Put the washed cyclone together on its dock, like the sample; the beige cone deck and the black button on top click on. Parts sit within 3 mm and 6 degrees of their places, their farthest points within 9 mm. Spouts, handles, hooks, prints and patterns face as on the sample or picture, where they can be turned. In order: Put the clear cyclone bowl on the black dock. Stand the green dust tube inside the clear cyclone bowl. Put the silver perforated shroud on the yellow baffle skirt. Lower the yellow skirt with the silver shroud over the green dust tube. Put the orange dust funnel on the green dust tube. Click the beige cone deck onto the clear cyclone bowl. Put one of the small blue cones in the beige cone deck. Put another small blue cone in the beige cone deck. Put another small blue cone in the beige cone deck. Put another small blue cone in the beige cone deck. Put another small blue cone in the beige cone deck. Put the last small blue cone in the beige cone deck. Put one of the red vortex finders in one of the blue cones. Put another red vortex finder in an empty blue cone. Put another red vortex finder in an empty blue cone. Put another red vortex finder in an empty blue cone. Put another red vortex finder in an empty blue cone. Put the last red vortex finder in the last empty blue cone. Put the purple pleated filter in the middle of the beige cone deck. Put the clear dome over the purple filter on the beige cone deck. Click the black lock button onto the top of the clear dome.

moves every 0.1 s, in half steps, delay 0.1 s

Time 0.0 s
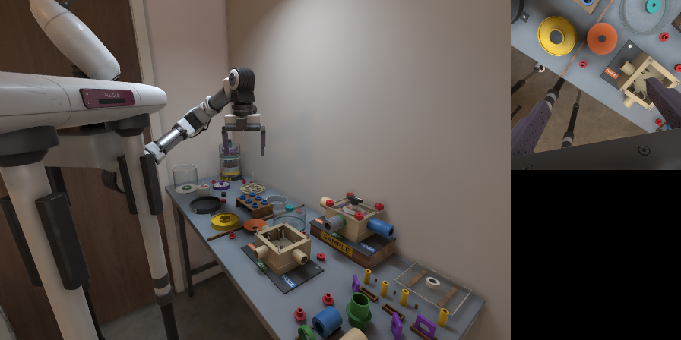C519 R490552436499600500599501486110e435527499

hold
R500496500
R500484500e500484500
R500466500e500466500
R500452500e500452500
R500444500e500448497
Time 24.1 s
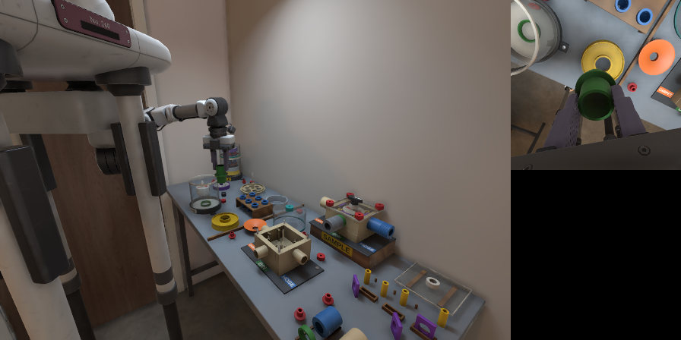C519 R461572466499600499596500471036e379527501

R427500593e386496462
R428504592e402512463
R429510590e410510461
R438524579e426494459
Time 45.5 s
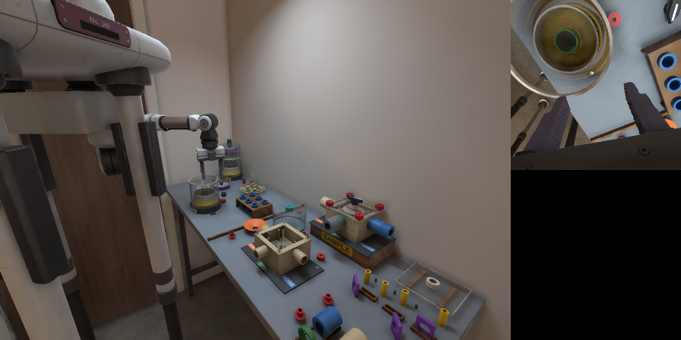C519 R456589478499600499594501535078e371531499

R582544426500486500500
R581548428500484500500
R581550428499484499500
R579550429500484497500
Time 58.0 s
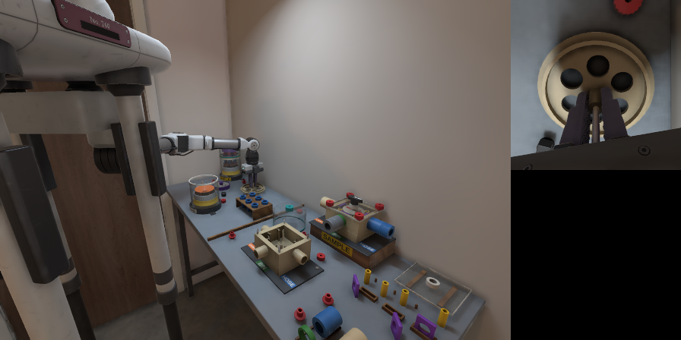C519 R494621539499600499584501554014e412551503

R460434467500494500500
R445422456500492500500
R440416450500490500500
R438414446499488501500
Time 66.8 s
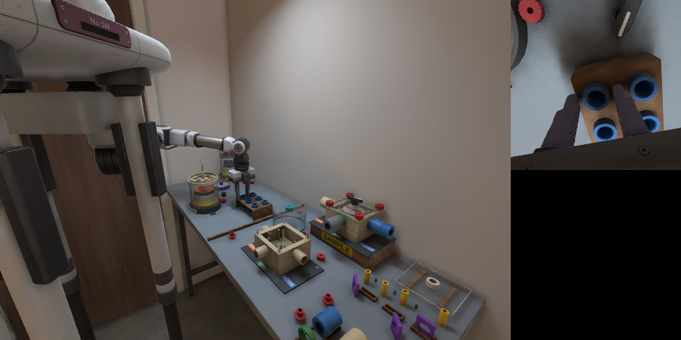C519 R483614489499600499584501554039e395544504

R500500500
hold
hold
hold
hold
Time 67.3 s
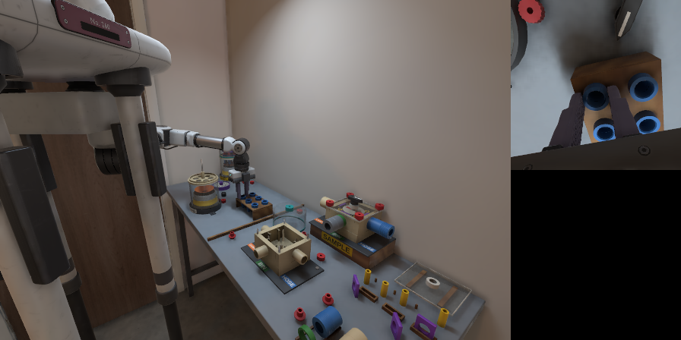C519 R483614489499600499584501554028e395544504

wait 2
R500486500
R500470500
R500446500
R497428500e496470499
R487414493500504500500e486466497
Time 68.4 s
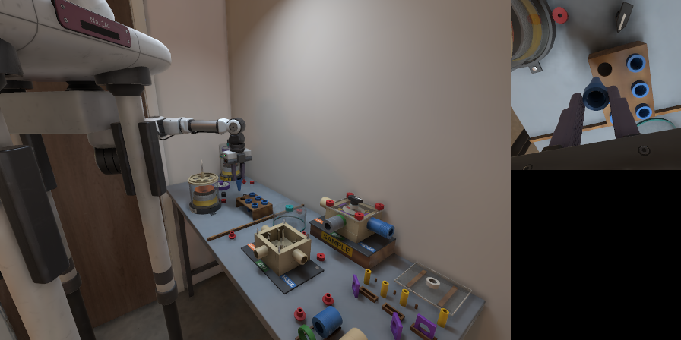C519 R476588486499600500587501549028e386531503

R415428482499512501500
R402442489499512501500
R397454495499512501500
R393472502499512501500
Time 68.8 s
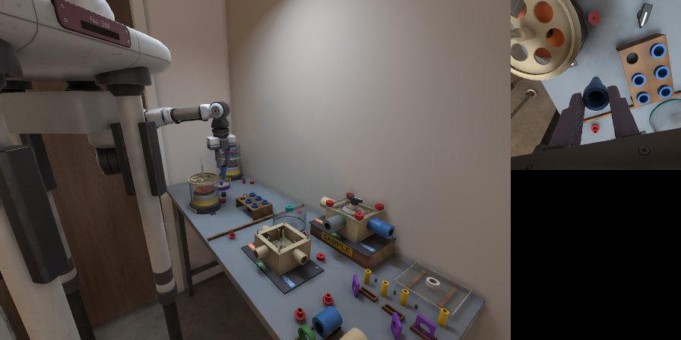C519 R459574482500600500591501542028e368527497

R396488510499512501500e389490445
R408506517500512500500e401496444
R428518520500512500500e423510453
R458530515499510501500e459524477
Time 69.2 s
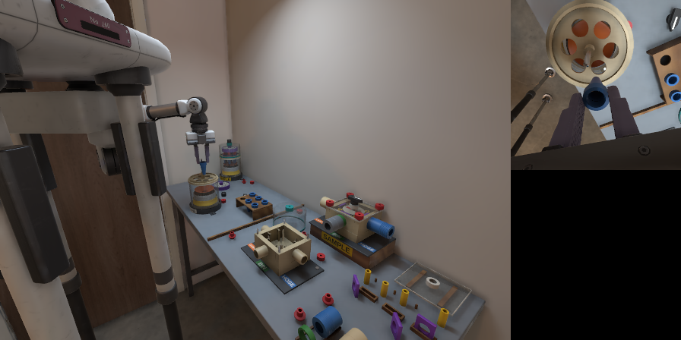C519 R439572485500600500594500534028e348527487

R485534507499508501500e486524495
R499524501500506500500
hold
hold
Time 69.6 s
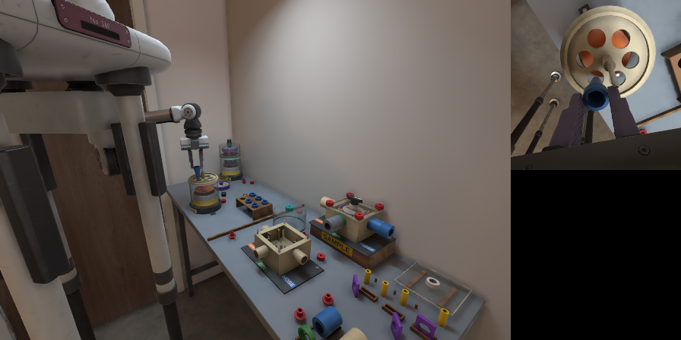C519 R435577486500600499596500529028e345531486

hold
R500524500
R500548500
R500556500
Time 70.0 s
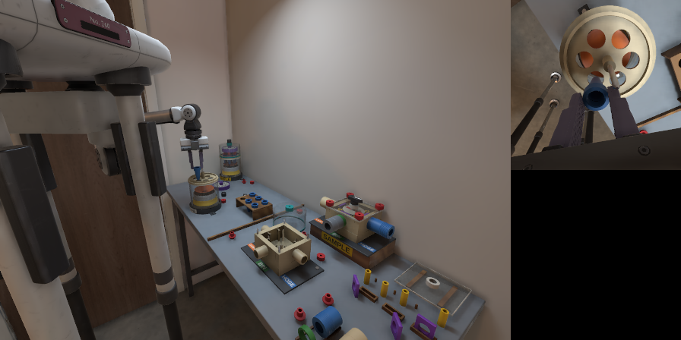C519 R435580486500600499596500529028e345533486

R500546500
R500532500
R500520500
hold
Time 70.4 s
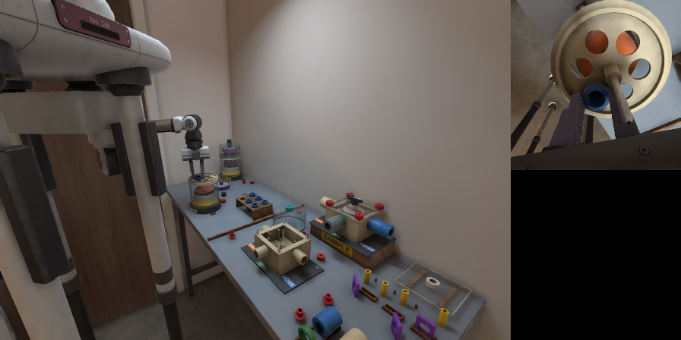C519 R435589486500600499596500529028e345537486

hold
R500500500
hold
R500500500500500500505
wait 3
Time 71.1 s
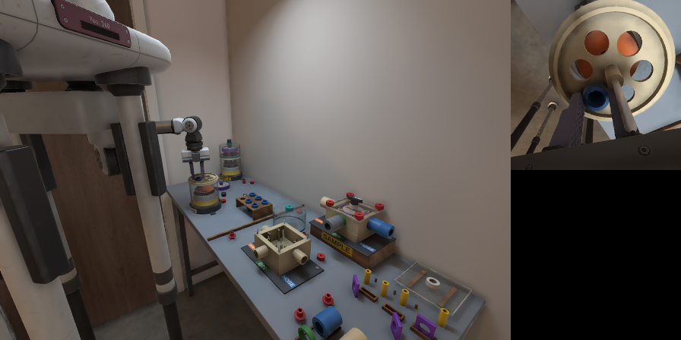C519 R435590486500600499596500529032e345537486

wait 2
R500498500
R500488500
R506478500500498500500
R531474497500488500500
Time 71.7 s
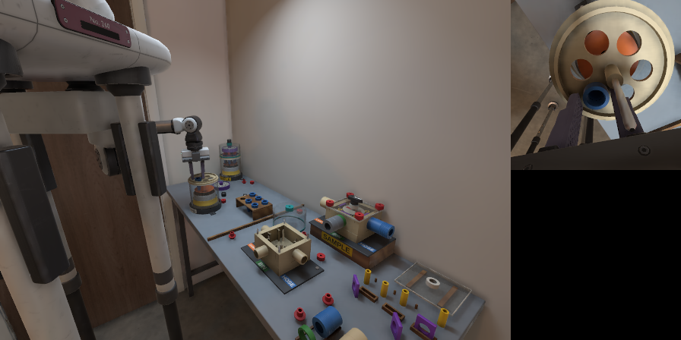C519 R435588486500600499596500529033e345536486

R561478492500476500505
R587488487500466500500
R600498486500464500500
R607512484500462500500
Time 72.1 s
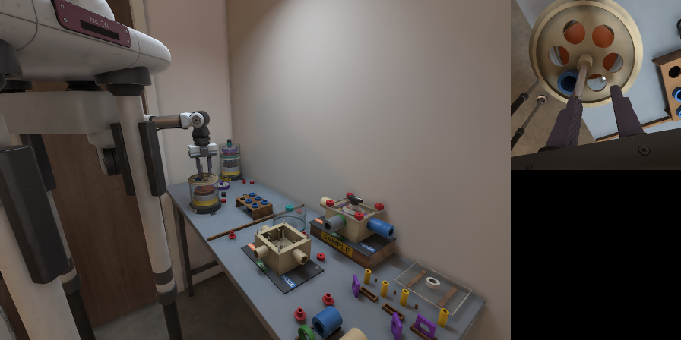C519 R449584484500600499589501546033e362530495

R609524485500462500500
R606534485500464500500
R600542486500464497500
R590548487500464497500
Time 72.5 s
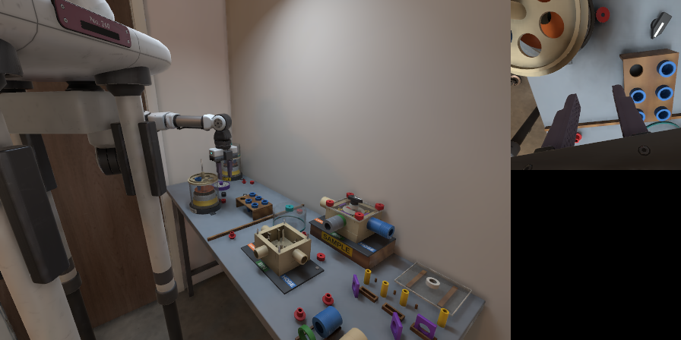C519 R470590481499600499574502567038e385529502

R580554489500464500500e585528513
R568556490500462500500
R554556493501462499500
R534550497501464499500
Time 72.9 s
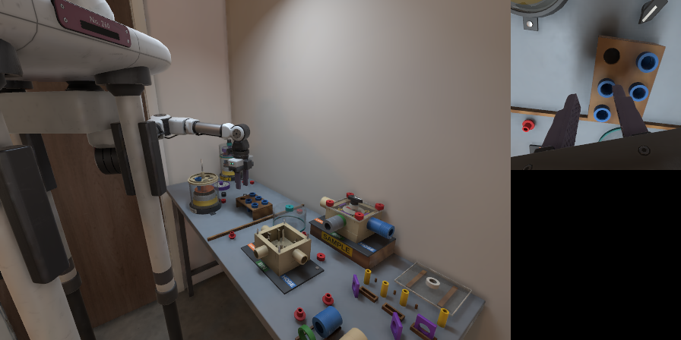C519 R486601479498600499553501585038e401534504

R518542498500470500500
R507526498500482500500
hold
hold
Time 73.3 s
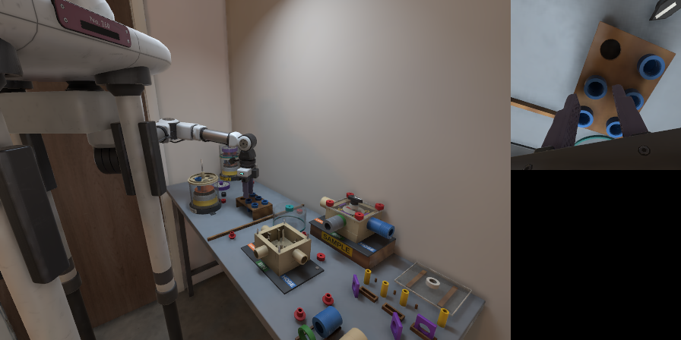C519 R490608478498600499538501593038e404537504

hold
hold
hold
R500514500
R500528500
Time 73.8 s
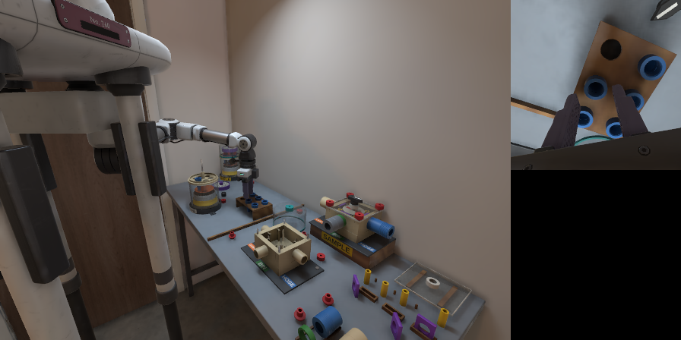C519 R490609478499600500538501593038e404538504

R500530500
R500520500
R500512500
R500508500
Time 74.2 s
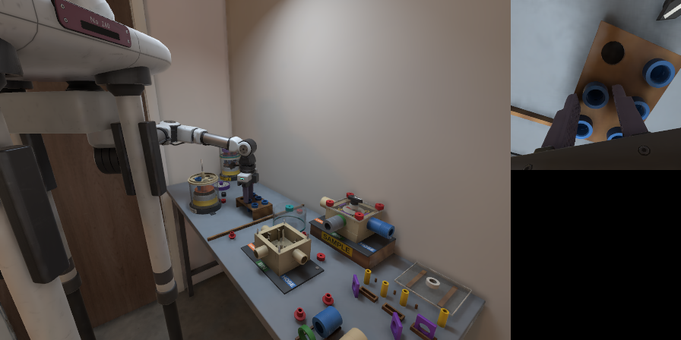C519 R489614478499600500538501593038e405540504

hold
hold
R501498499499500499488
hold
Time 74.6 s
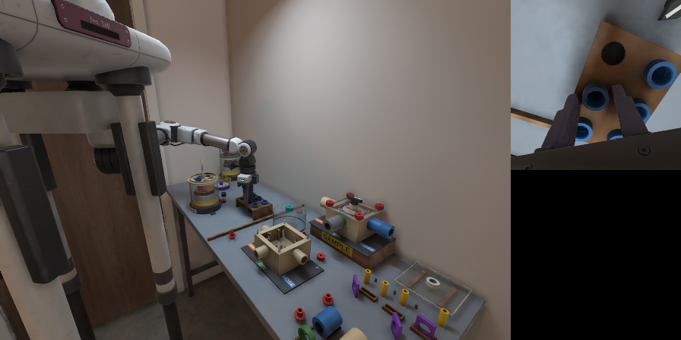C519 R490614478499600499538501593038e404540504

R500500500
hold
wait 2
R500486500500500500497
R500468500
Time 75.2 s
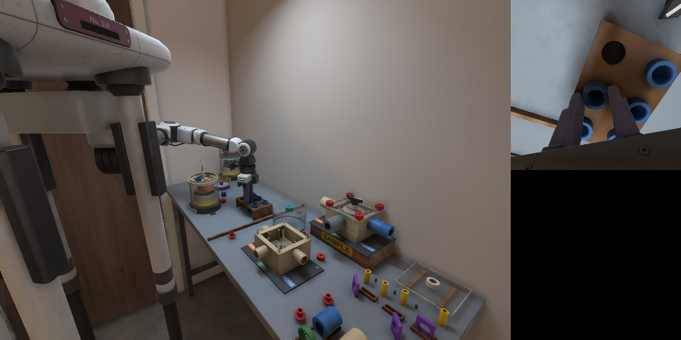C519 R490613478499600499538501593028e404540504

R501440501
R496418501
R469406506
R439408508
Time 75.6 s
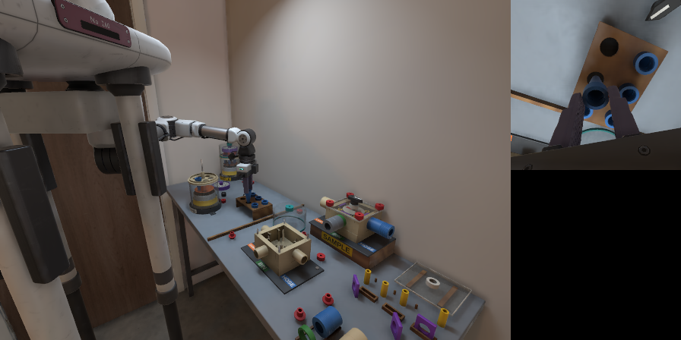C519 R488598479499600499538501593028e401532504

R418416510
R411422511500498500500
R410426513e403472479
R407428516e402482475
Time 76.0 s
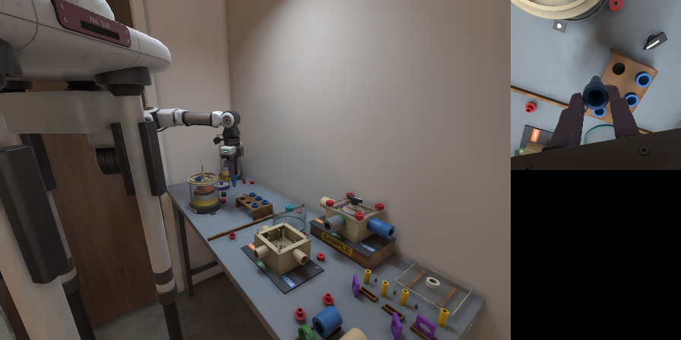C519 R470581481500600499537501593028e382524501

R400438517
R396456519
R401486519500498503500
R417512517
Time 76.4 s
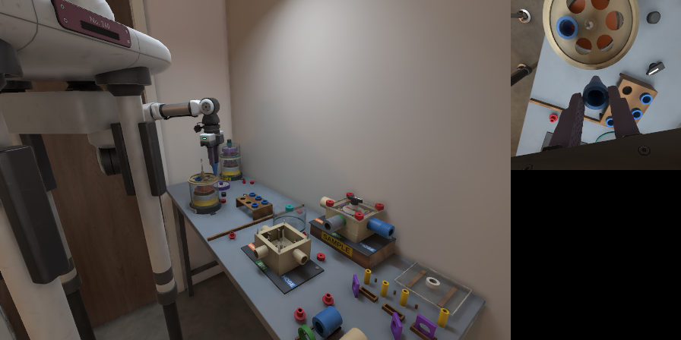C519 R450572485500600499537501593028e360523493

R451528514
R480530506
R499522501
hold
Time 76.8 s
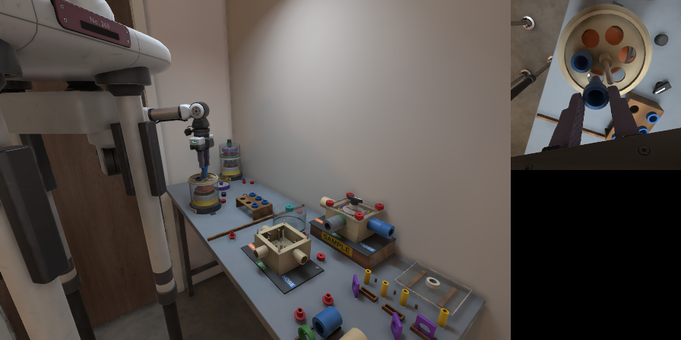C519 R443577486499600499536501593028e354527490

hold
hold
R501524499
R501548499
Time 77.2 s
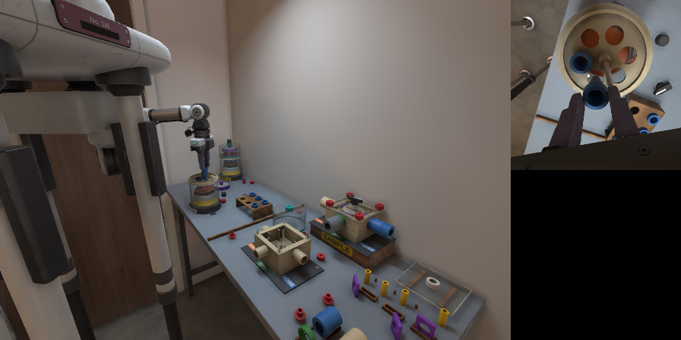C519 R444579486499600499536501593028e354527491

R501556499
R500546500
R500532500
R500520500
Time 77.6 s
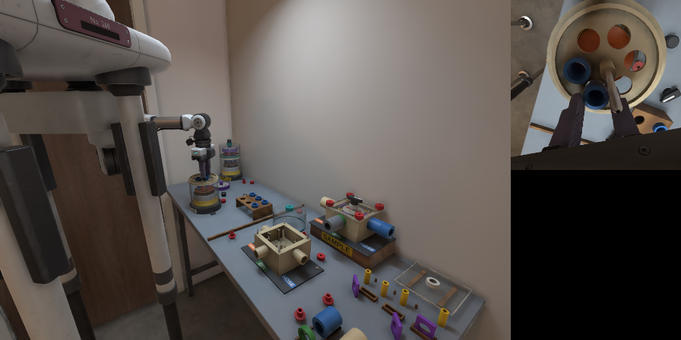C519 R444588486499600499536501593028e354532491

R500510500
hold
hold
R500500500500500500505
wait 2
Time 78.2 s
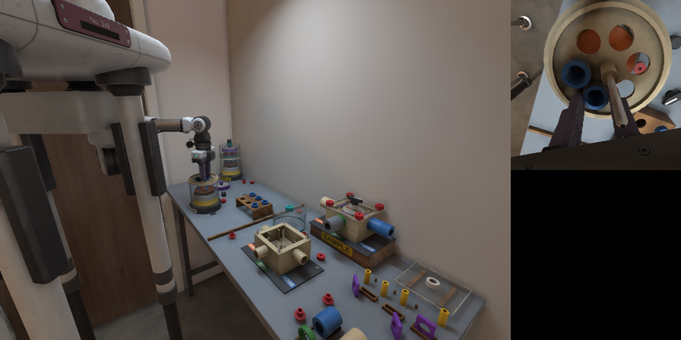C519 R444590486499600499536501593028e354532492

hold
hold
hold
R500498500
R500488500
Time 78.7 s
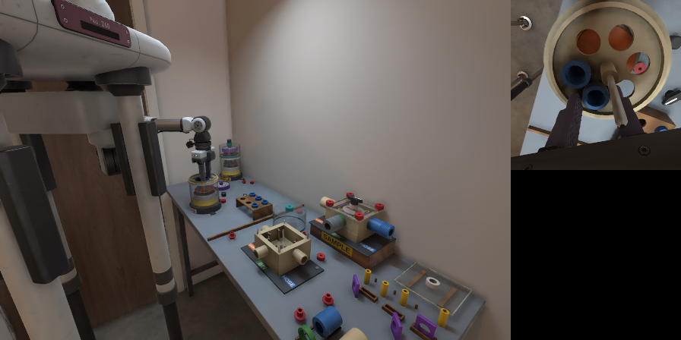C519 R444590486499600499536501593033e354532492

R506478500
R531474505
R561478509500502500505
R589494514500504500500
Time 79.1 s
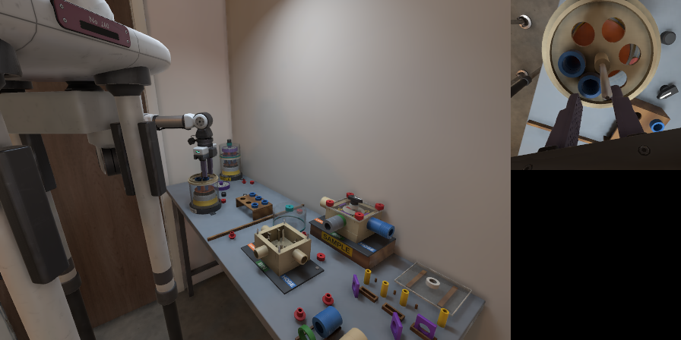C519 R450585487499600499537501593033e360529494

R604512519500506500500
R609530522500506500500
R608542521501506499500e607528531
R605552521501506499500e602536524
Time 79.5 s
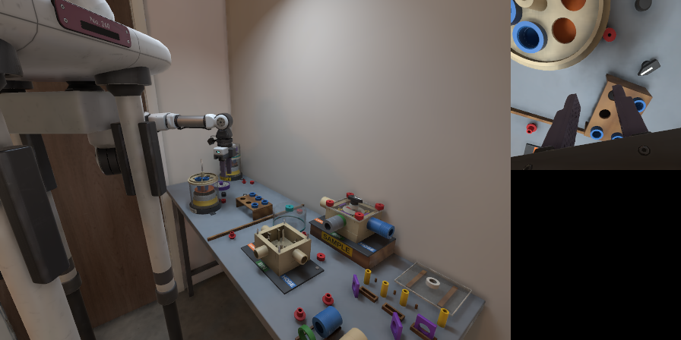C519 R471590491499600499540501591038e382531502

R599560521501506499500e599536515
R588564521501506499500
R575562517
R553552512500504497500
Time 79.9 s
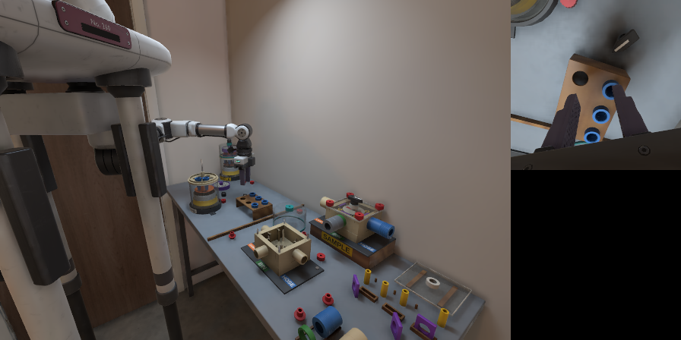C519 R490603495498600499544501590038e400538504

R531542508500504497500
R513524504
hold
hold
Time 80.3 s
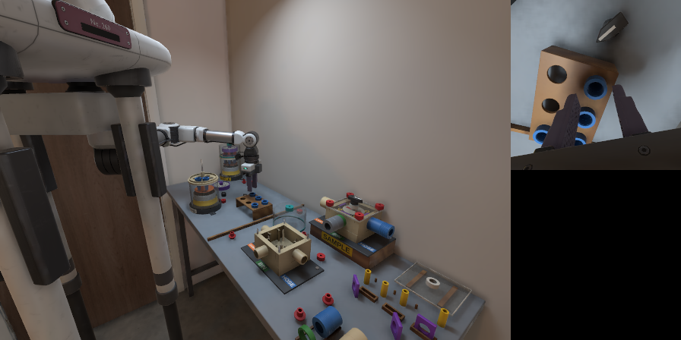C519 R494608496499600499545501589038e404541504

hold
R500516500
R500528500
R500530497
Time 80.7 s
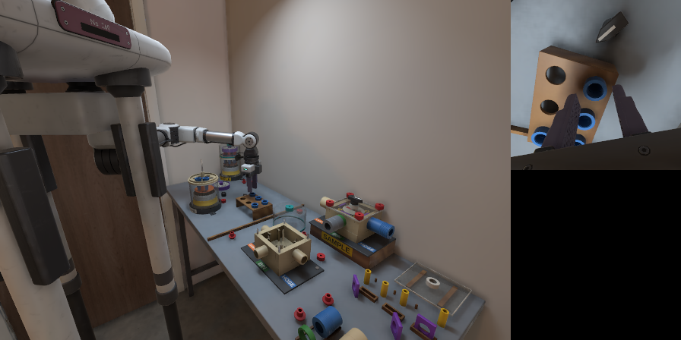C519 R494611496500600499545501589038e404543504

R500522497
R500514500
hold
hold
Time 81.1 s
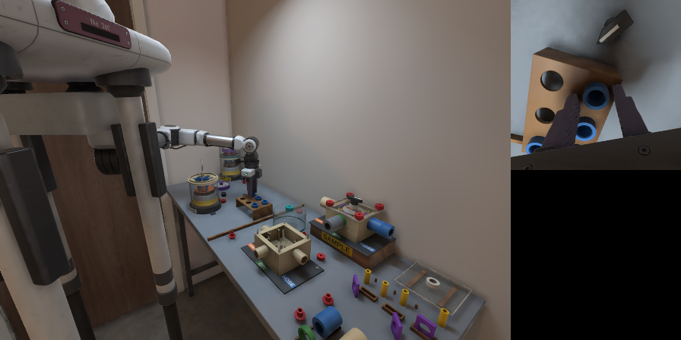C519 R494614496500600499545501589038e404544504

R500500500499500501488
hold
hold
hold
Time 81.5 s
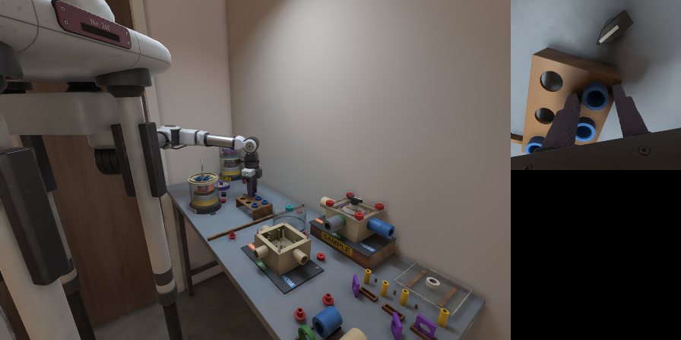C519 R494614496499600499545502589030e405544504

hold
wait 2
R500500500501500499497
hold
hold
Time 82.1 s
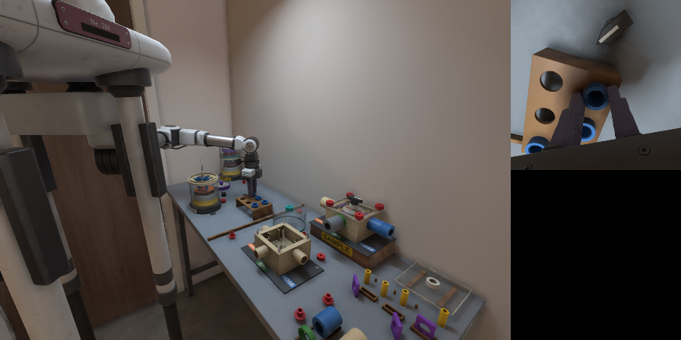C519 R494614496500600499545501589028e404544504

R500486500
R500468500
R500442500
R496420501
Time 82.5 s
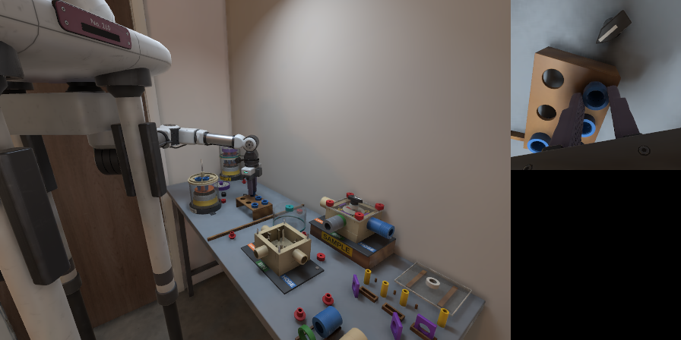C519 R494610496500600499545501589028e404541504

R479402507
R456398513500502500500
R441400518500504500500
R432408521499506501500
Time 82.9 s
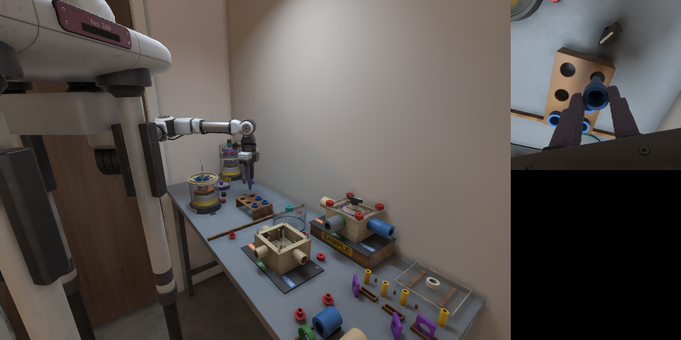C519 R488590498500600500546500589028e396531503

R424414524499506501500
R417420525499506501500
R413424527500506500500
R409430526501508501500
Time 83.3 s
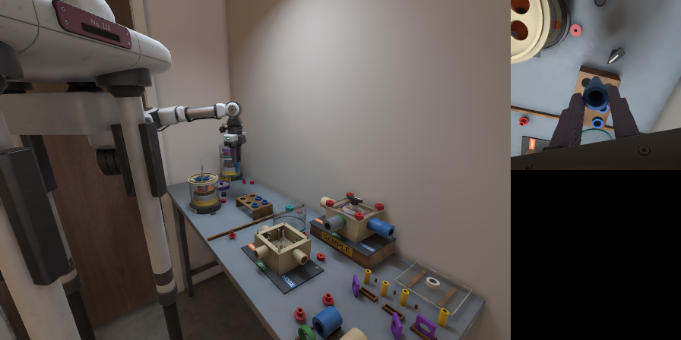C519 R472572503500600499550501587028e380523500

R400442520501508501500
R393456513499506501500e405468458
R388476500499506501500e397476451
R388496486499506501500e397498448
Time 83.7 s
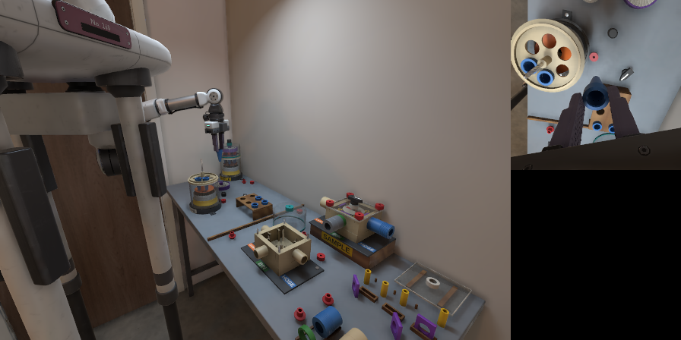C519 R451561506500600499554501584028e360518492

R399524469499506501500
R416542455499506501500
R448554444500506500500
R478560442500506500500
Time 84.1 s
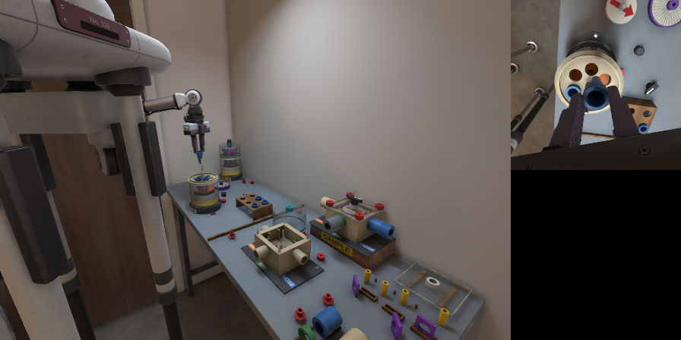C519 R432566499500600499558501582028e343524482

R495556462
R501546484499502501500
R501526499499502501500
hold
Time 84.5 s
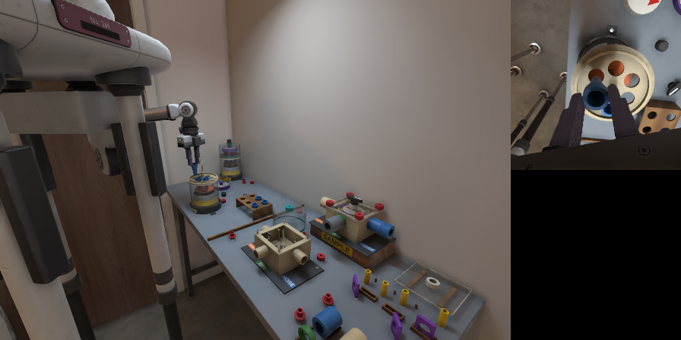C519 R431577493500600499560501580028e342528482

hold
R500500500
R500504500
R500526500
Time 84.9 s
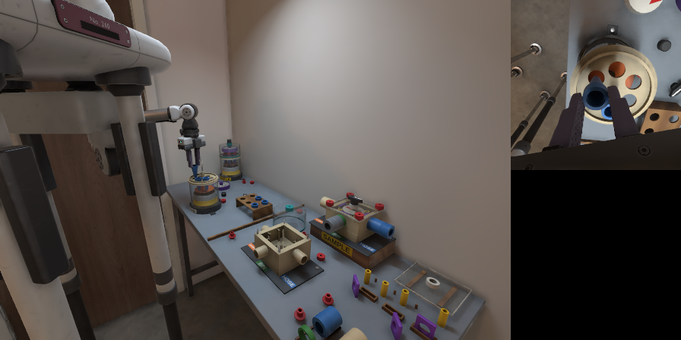C519 R431578493499600499560501580028e342528482

R500546500
R500552500
R501544501
R500532500
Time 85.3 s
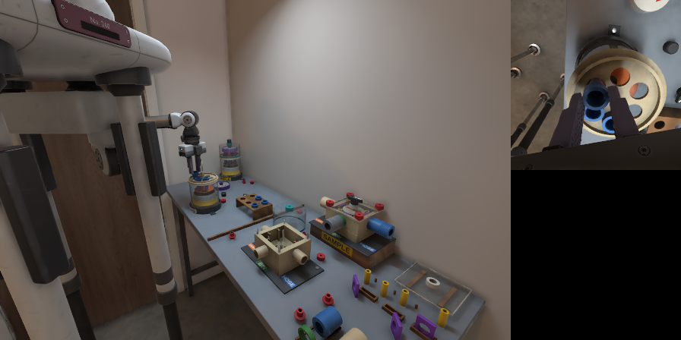C519 R431587493499600499560502580028e341533483

R500520500
R500510500
R500504500
hold
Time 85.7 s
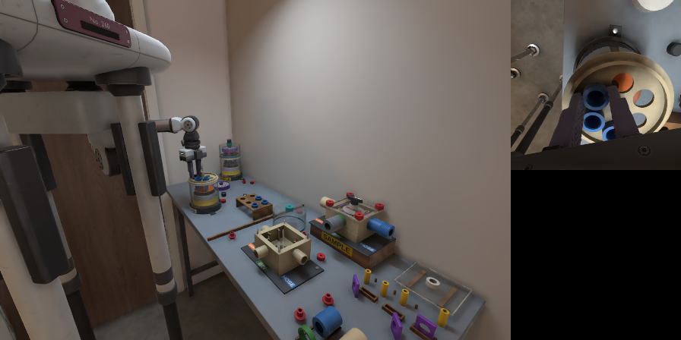C519 R431590493499600499560501580028e341534483

hold
R500500500500500500505
hold
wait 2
R500496500
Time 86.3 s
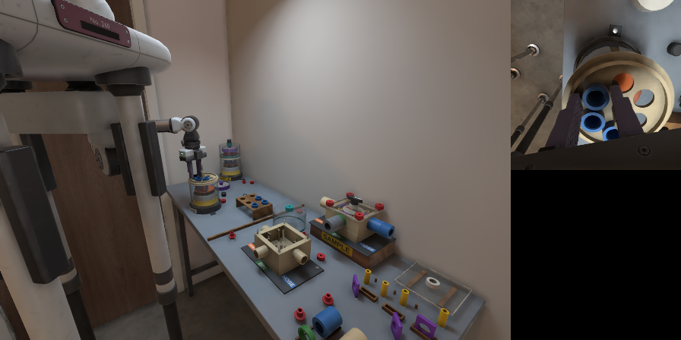C519 R431590493499600499560501580033e341534483

R500478500
R499454501
R502426507500506500500
R509408514500514500505
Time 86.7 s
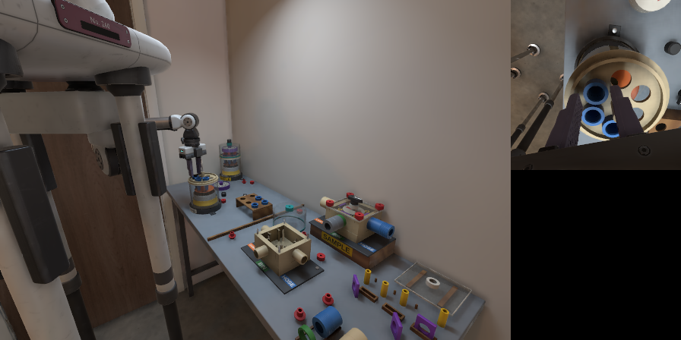C519 R431583493500600499561501580033e341530482

R524406521500522500500
R543416525500524500500
R567440526500524500500
R587466525500524500500
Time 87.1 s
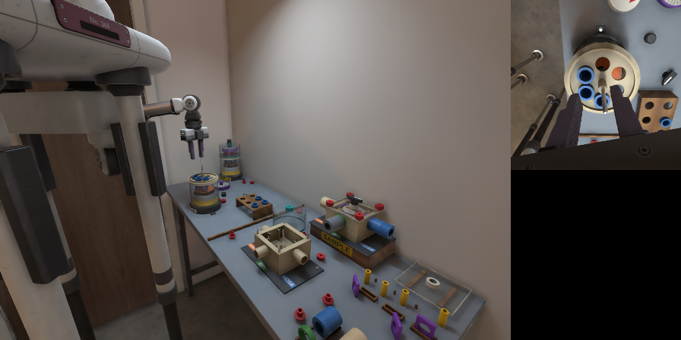C519 R437565497500600499572501570038e351522487

R602496521500524500500
R611520515500522500500
R610538507500522500500
R606552500501522499500
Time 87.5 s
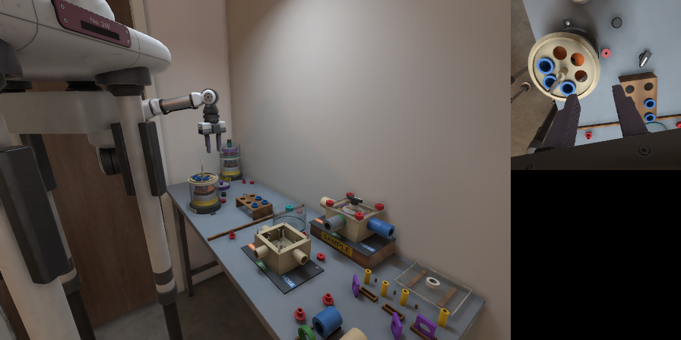C519 R458565501499600498582502557038e372521497

R600562491501522499500
R594570483501522499500
R589578474501522499500
R583582469501524499500
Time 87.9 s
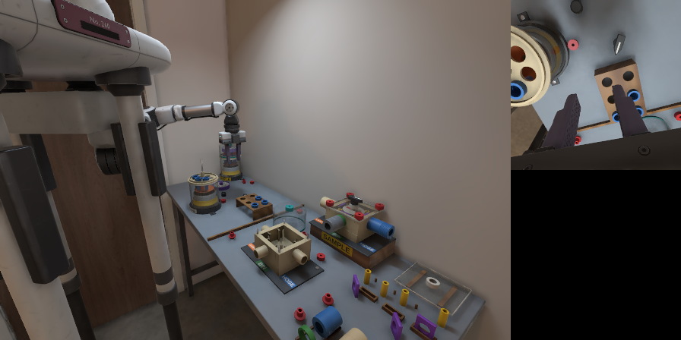C519 R478578499499600499590502543038e391527503

R576584462501524499500
R570586459500524500500
R563584458500524500500
R554580461500522497500e559550499
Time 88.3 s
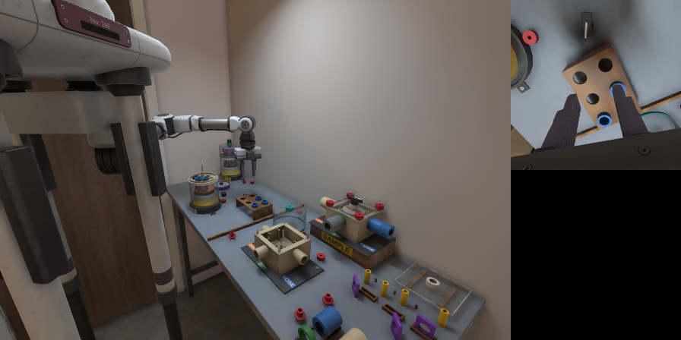C519 R493596491498600499596502527038e406536504

R538564470500520497500
R522546480501516499500
R508524491500510500500
R503508497
